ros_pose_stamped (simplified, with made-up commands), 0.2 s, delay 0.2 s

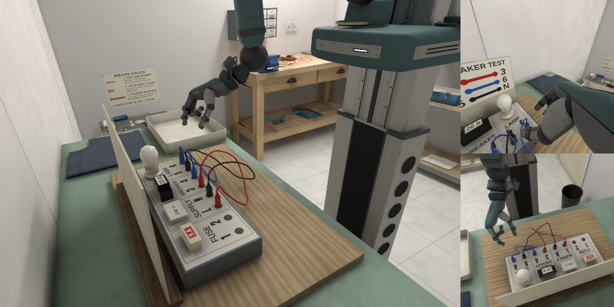R 509 -100 188, 52 35 -78, 54 -84 -2, 26, tips 15 19 125, 15 76 126, 7 43 74. Camera 697 591 461, -34 -81 -47, -91 41 -5
pose: {position: {x: 0.5088, y: -0.0995, z: 0.1875}, orientation: {x: -0.906, y: -0.261, z: -0.318, w: 0.102}}
gripper: {position: 0.0260}
thumb: {thumb_x: 0.0149, thumb_y: 0.0186, thumb_z: 0.1245}
index: {index_x: 0.0149, index_y: 0.0758, index_z: 0.1260}
middle: {middle_x: 0.0066, middle_y: 0.0435, middle_z: 0.0742}

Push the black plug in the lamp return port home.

pose: {position: {x: 0.4892, y: -0.1708, z: 0.1972}, orientation: {x: -0.924, y: -0.189, z: -0.325, w: 0.076}}
gripper: {position: 0.0371}
thumb: {thumb_x: 0.0150, thumb_y: 0.0110, thumb_z: 0.1243}
index: {index_x: 0.0149, index_y: 0.0828, index_z: 0.1257}
middle: {middle_x: 0.0066, middle_y: 0.0435, middle_z: 0.0743}
